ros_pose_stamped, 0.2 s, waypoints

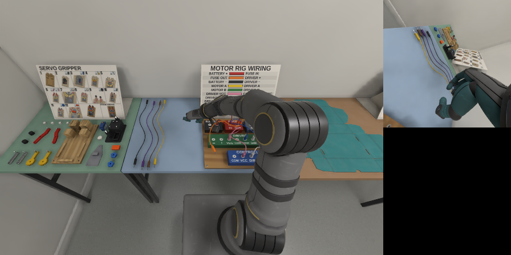R 497 151 133, 37 0 -93, 13 99 5, 12, tips 14 22 91, 14 56 92, 5 36 63. Base. Head 0 52. Camera 15 159 702, 62 0 -79, 0 -100 0
pose: {position: {x: 0.4971, y: 0.1510, z: 0.1331}, orientation: {x: 0.068, y: 0.980, z: 0.011, w: 0.188}}
gripper: {position: 0.0120}
thumb: {thumb_x: 0.0144, thumb_y: 0.0219, thumb_z: 0.0907}
index: {index_x: 0.0143, index_y: 0.0564, index_z: 0.0916}
middle: {middle_x: 0.0055, middle_y: 0.0365, middle_z: 0.0626}
base: {forward: 0.0000, left: 0.0000, turn_left: 0.000}
head: {pan: -0.001, tilt: 0.907}

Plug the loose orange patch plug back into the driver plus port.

pose: {position: {x: 0.5071, y: 0.1910, z: 0.1231}, orientation: {x: 0.050, y: 0.981, z: 0.014, w: 0.189}}
gripper: {position: 0.0124}
thumb: {thumb_x: 0.0146, thumb_y: 0.0214, thumb_z: 0.0910}
index: {index_x: 0.0141, index_y: 0.0565, index_z: 0.0915}
middle: {middle_x: 0.0051, middle_y: 0.0365, middle_z: 0.0632}
base: {forward: -0.0006, left: 0.0003, turn_left: 0.000}
